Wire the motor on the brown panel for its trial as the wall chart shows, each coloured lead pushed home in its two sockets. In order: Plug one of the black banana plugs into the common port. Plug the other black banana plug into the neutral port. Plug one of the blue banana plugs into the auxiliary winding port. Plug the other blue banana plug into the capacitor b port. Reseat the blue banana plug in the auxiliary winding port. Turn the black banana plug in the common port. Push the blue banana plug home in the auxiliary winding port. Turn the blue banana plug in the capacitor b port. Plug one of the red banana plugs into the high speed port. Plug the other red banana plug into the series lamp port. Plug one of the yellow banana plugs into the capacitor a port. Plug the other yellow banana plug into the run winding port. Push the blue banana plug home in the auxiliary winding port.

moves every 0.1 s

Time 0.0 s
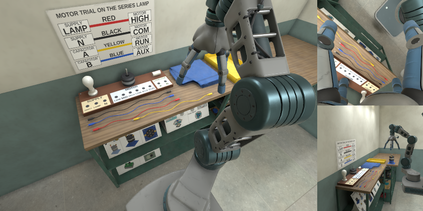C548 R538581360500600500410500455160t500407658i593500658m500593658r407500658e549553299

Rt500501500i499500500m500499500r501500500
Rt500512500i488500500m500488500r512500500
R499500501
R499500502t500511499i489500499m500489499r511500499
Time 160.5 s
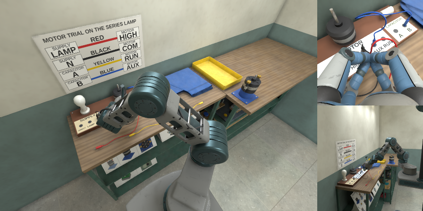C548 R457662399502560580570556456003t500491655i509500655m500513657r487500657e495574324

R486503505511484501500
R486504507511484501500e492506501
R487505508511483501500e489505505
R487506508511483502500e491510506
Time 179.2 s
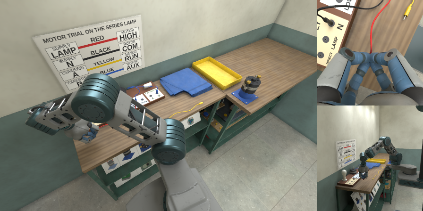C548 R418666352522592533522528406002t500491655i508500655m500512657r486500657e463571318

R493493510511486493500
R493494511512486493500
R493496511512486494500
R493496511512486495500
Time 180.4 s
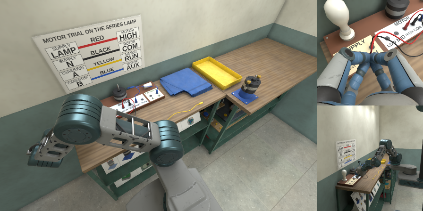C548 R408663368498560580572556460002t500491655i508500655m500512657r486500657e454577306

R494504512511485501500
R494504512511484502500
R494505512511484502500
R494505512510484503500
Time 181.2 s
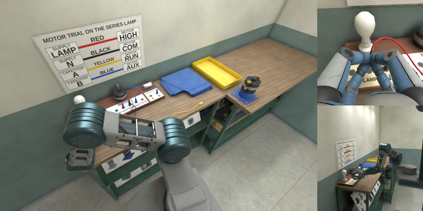C548 R402666377457534584574567511002t500491655i508500655m500512657r486500657e454586308

R499505505506489503500
R499504503505491502500
Rt500509495i482500489m500478486r521500487
Rt500508496i484500491m500480488r519500489
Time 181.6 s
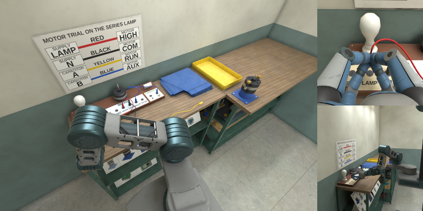C548 R401667378448528581570568522002t500491655i508500655m500512657r486500657e453591310

R500500501500500501500t500507496i486500491m500482489r518500490
hold
Rt500507496
R501501499
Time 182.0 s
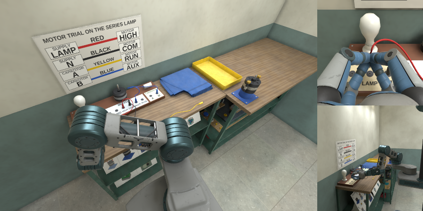C548 R401667378448527581570568522002t500491655i508500655m500512657r486500657e453592310

R502507498499500499500
R502512497
R501512498499500499500
R500509498
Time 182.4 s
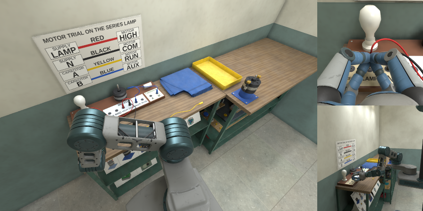C548 R402672377448529581571567521002t500491655i508500655m500512657r486500657e452594309

R501505500
R500502500
R500500500
hold
R500500500
R500501501
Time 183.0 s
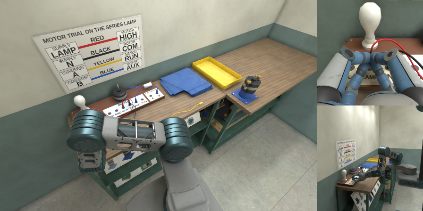C548 R402673377448529580571567521002t500491655i508500655m500512657r486500657e452595309

R499503502
R499503502
R499503501
R499503500
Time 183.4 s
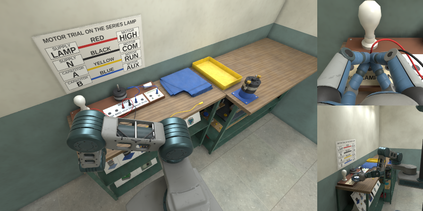C548 R401674378448529581571567521002t500491655i508500655m500512657r486500657e451596309

R500504500
Rt500508496i484500491m500480488r519500489
Rt500510495i482500489m500478486r521500487
Rt500511493i479500486m500475484r524500485
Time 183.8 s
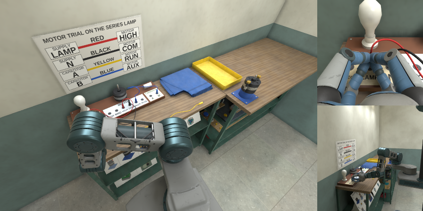C548 R401675378448529581571568521002t500491655i508500656m500512657r486500657e451597310

Rt500512493i478500486m500474483r525500484
hold
R501503499
R501505499
R501506500499500500500
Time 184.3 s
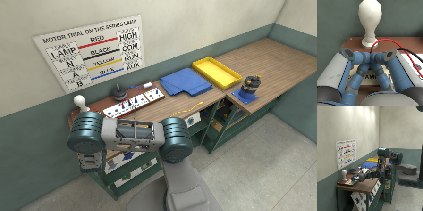C548 R401675378448529581570568521002t500491655i508500656m500512657r486500657e450598309

R501506500
R501504500
R500505500
hold
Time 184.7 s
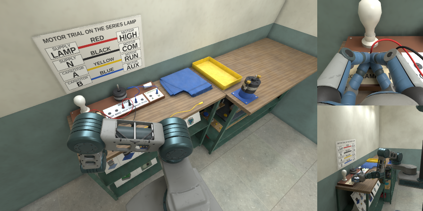C548 R401676378448528581570568521002t500491655i508500656m500512657r486500657e450599310

hold
R501502500
R501501500
R501500500t500507496i486500491m500481489r518500489
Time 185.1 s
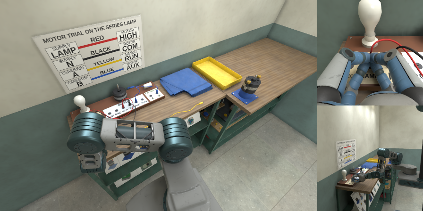C548 R401676378448529580570568521002t500491655i508500656m500512657r486500657e450598309

Rt500497500i500500498m500496496r505500496
Rt500491503i510500502m500506500r496500500
Rt500489503i511500502m500507500r494500501
Rt500492502
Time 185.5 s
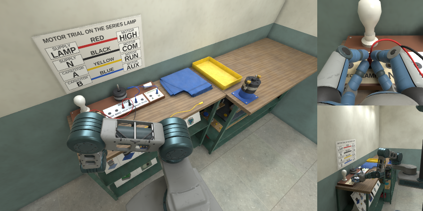C548 R402676378448529580570568521017t500482658i516500657m500517657r483500657e450598309

hold
Rt500500499
R499500500500501500500t500496500i505500500m500505500r495500500
R498500500497508499500
R496499500494516497500e496491495
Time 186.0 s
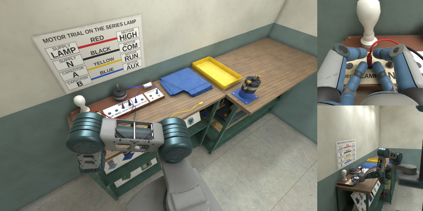C548 R401676378452531582572568516025t500477657i522500657m500522657r478500657e449597309

R494499500491524496500t500499500e489488494
R494499500487529497500e483490497
R494499499484531498500e482494502
R495498501483531500500
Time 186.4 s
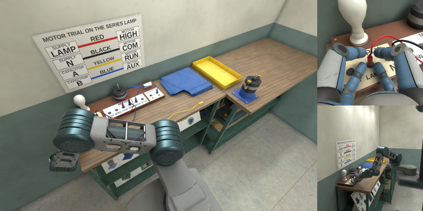C548 R400676378487547587573564477028t500476657i523500657m500524657r476500658e444593308

R496498502482529502500
R496499502482527504500
R497498503481526507500
R499498504481525509500
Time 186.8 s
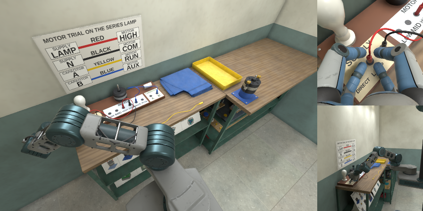C548 R399676379516569571551555434028t500476657i523500657m500524657r476500658e438594313

R500498505481524512500
R500498505481523514500
R501498505481521516500
R502499505481520518500e534491536
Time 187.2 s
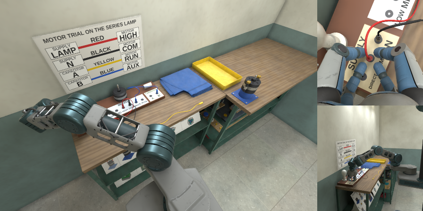C548 R399676379520588542516540409028t500476657i523500657m500524657r476500658e441592324

R504499505482519521500
R505499505483517522500
R504499503486513520500
R503500501489510517500
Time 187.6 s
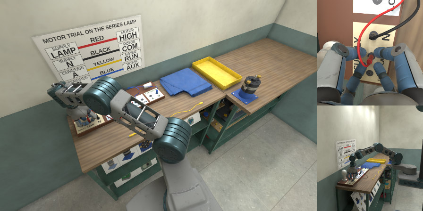C548 R399676380501598518484518403028t500476657i523500657m500524657r476500658e459587338

R502500499493506511500
hold
hold
hold
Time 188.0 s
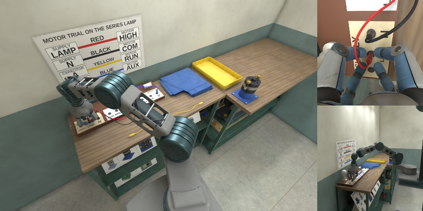C548 R400676380492599513478511403028t500476657i523500657m500524657r476500658e465586342

hold
hold
R500501500
hold
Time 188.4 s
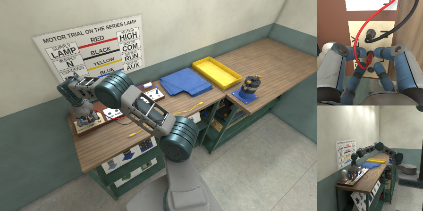C548 R400676380492599512478510403028t500476657i523500657m500524657r476500658e465586342

hold
hold
Rt500505500i495500500m500495500r505500500
hold
Rt500505500i495500500m500495500r505500500
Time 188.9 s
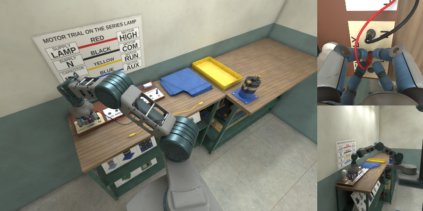C548 R400676380492599512478510403020t500481657i520500657m500520657r480500658e465586342

Rt500505500i495500500m500495500r506500500
Rt500505500i495500500m500495500r505500500
Rt500505500i495500500m500495500r506500500
Rt500505500i495500500m500495500r506500500
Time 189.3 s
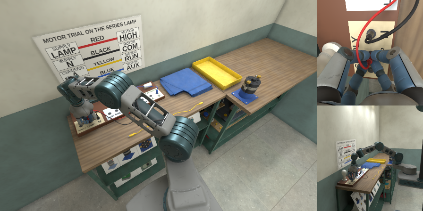C548 R400676380492599512478510403010t500486658i514500658m500515658r485500658e465586342

Rt500501500i495500500m500495500r501500500
R501501499t500502499i498500499m500498499r503500498
Rt500510495i486500493m500486493r516500492
R500501500t500518490i476500485m500476485r526500484
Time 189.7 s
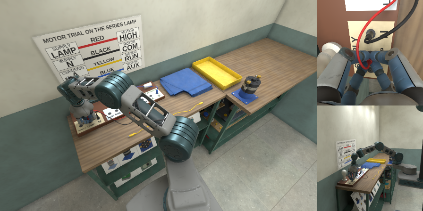C548 R400676380492599512478510403006t500487658i512500658m500513658r487500658e465586342

Rt500519489i473500483m500473483r529500482
R500501500t500517490i476500484m500476484r527500483
R500503500t500516491i477500486m500477486r525500485
R500505500t500517490i476500484m500476484r526500483
R500507500t500519489i473500482m500473482r529500481
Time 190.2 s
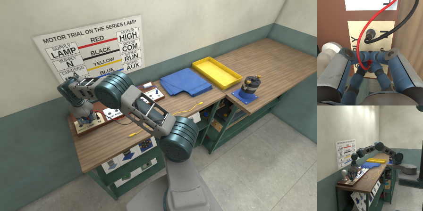C548 R400676380492599512478510403005t500488657i511500657m500512657r487500658e465586342

R501509500t500521487i471500479m500470479r532500478
R501510500t500522487i469500478m500469478r533500477
R501510500
R501510500
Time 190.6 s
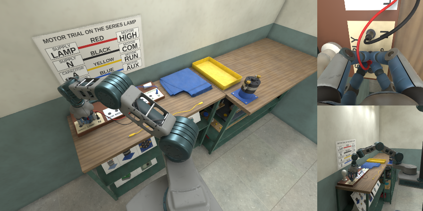C548 R399677380491599513478510403004t500488657i511500657m500512657r487500658e464586342

hold
hold
R501504500
R501502500i470500478
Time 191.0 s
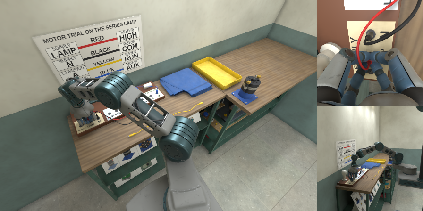C548 R400678380492599512478510403004t500488657i511500657m500512657r487500658e465586342

Rt500515491i478500485m500477485r525500484
Rt500503497i494500495m500493495r508500494
Rt500495500i505500500m500505500r496500499
Rt500494501i507500501m500506501r495500500
Rt500494501i507500501m500506501r495500500
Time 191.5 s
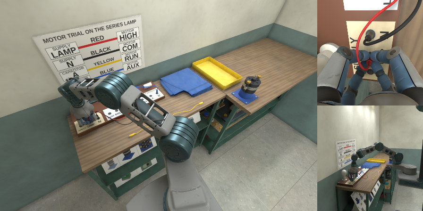C548 R400678380492599512478510403012t500484657i515500657m500515657r484500657e465587342

R500500500t500497501i504500501
Rt500499500i501500500m500501500r499500500
Rt500501500
Rr501500500
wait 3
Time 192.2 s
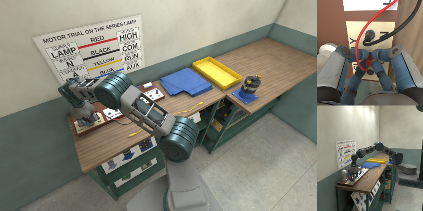C548 R400678380492599512478510403017t500482658i518500657m500518658r482500657e465587342

R502488499t500488500i511500500m500511500r488500500
R505475498499499500500i512500500m500512500r487500500
R514465499
R525461501t500496500
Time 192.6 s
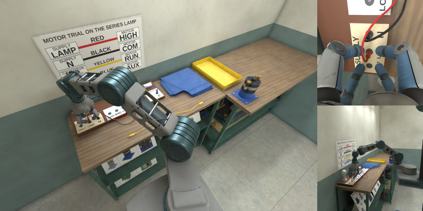C548 R404667380492599512479510403040t500470658i529500657m500529658r470500657e469581341

R539462505499505500500
R550467509498510501500e545476500
R557475513498517502500e549479500
R561481514497523502500t500506500i495500500m500495500r504500500e549481500
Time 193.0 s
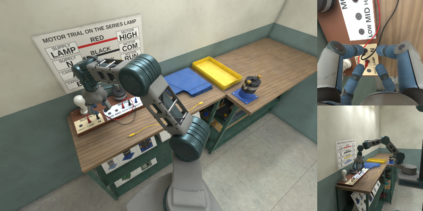C548 R425654384491599511461507408042t500469658i530500657m500530658r469500657e487570340

R562485514496527502500
R562488516496529503500t500506499i495500500m500495500r504500500
R562491517496531503500t500504499i495500500m500495500r504500500
R562492517496532503500t500503500r504500500
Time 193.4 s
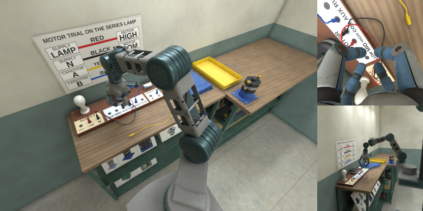C548 R451649391491599510426500433028t500477657i524500658m500524658r474500657e507563340

R562494516496533503500t500499500i499500500m500499500r502500500
R563495517497533503500t500503499i495500498m500495498r504500498
R562496517497534503500t500501500i499500500m500499500r502500500
R562498517497535503500
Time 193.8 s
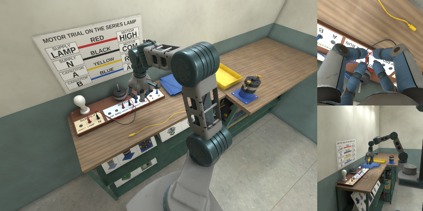C548 R478647398491599510403493477023t500478657i521500657m500521657r478500657e523559338

R562499517497536503500
R562499517498536502500
R562500517498536501500e526501498
R562502517498536501500
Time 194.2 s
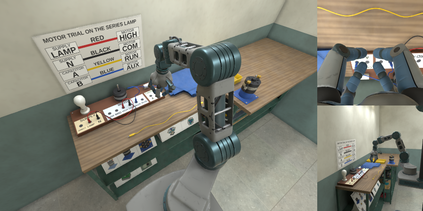C548 R504647406493599511405490530025t500478657i522500657m500522658r478500657e535558336

R562503517499536501500
R561504517499536501500
R561506517499536501500
R562507518499535500500
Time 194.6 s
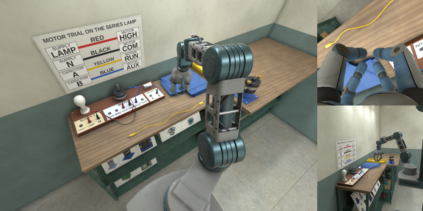C548 R531649413498599512434490575025t500478657i522500657m500522658r478500657e544559338

R561509518500534499500
R559511517500533499500
R559515517500532499500
R558519517500531499500
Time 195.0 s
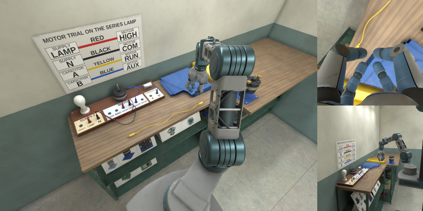C548 R556655421504599510477491597025t500478657i522500657m500522658r478500657e550563346

R550523515500530499500e516518521
R539526511500528498500e513519520
R525526507500526498500
R512523505500523498500
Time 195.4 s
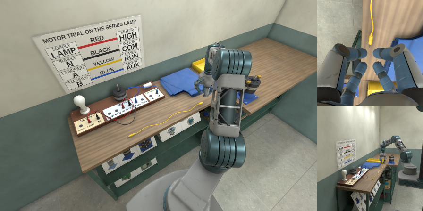C548 R571666425509599506517492598025t500478657i522500657m500522658r478500657e555571355

R503514503501514498500
hold
hold
R499500500500500500500
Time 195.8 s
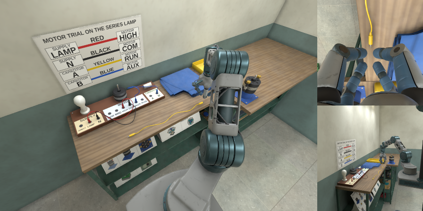C548 R572668425511599507525491596025t500478657i522500657m500522658r478500657e555573357

hold
hold
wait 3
R499499500
hold
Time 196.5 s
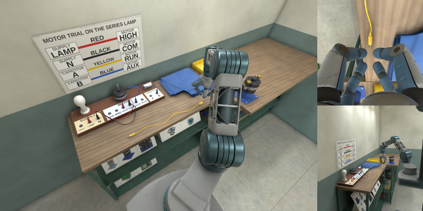C548 R571668425511599506525491596025t500478657i522500657m500522658r478500657e555573357

hold
hold
R498508499
R496516498
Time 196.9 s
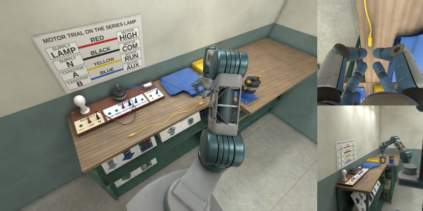C548 R571670425511599506525491596025t500478657i522500657m500522658r478500657e555573357

R494522497
R493524496
R494524496
R495522497
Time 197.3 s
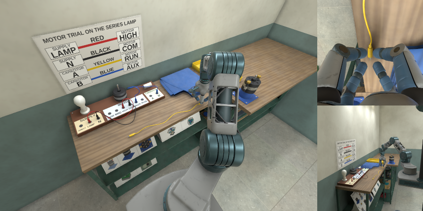C548 R568680424511599506525491596025t500478657i522500657m500522658r478500657e554576360

R496518498
R498513499
R500508500
R500505500
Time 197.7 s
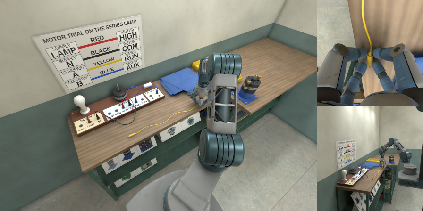C548 R568685423511599506525491596025t500478657i522500657m500522658r478500657e554578362

R500503500
R500501500
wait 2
Rt500505500i495500500m500495500r504500500
hold
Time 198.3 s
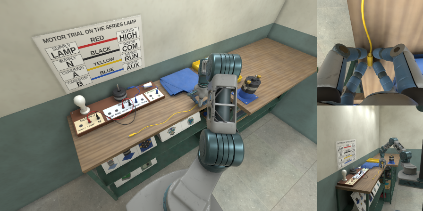C548 R568686423511599506525491596023t500479657i521500657m500521658r478500657e554578362

Rt500505500i495500500m500495500r504500500
Rt500505500i495500500m500495500r504500500
Rt500505500i495500500m500495500r504500500
Rt500503500i495500500m500494500r504500500
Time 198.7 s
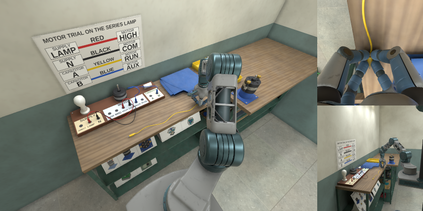C548 R568686423511599506525491596011t500485658i515500658m500515658r483500657e554578362

Ri499500499m500498499r501500500
Rt500505497i493500496m500493496r505500497
Rt500506497i491500495m500491495r507500496
Rt500506497i492500496
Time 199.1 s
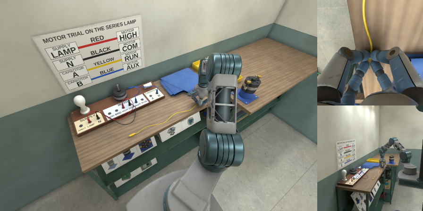C548 R568686423511599506525491596008t500486658i514500657m500514658r485500657e554578362

hold
R500501500
hold
R500501500
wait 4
